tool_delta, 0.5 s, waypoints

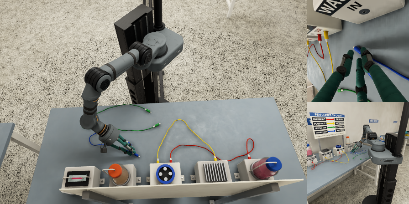R -171 1088 318, 63 71 -32, -71 36 -61, 23. Base. Camera 1122, -4 86 50, 100 5 0

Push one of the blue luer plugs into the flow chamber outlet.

R493505514499501501500 B500500499
